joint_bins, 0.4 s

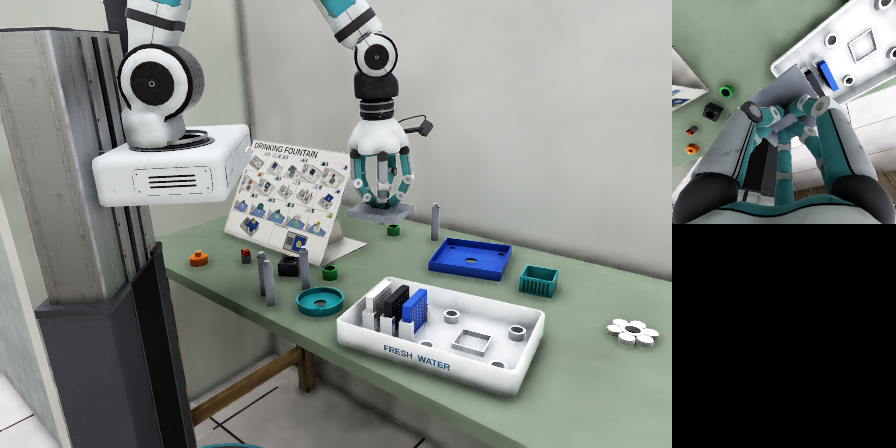R joints -1 10 136 3 32 122, 422 17 232, 2 3 -100, -56 -83 -4, 10, tips 0 -14 147, 22 -6 147, 7 11 146, -7 11 145, -22 -6 147. Torso joints 792. Base. Camera 329 -875 506, 1 94 -34, 100 -3 -4

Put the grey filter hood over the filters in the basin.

125 128 128 126 128 132 23 128 128 128 128 128 127 129 128 129 127 128 129 128 128 128 128 143 68 128
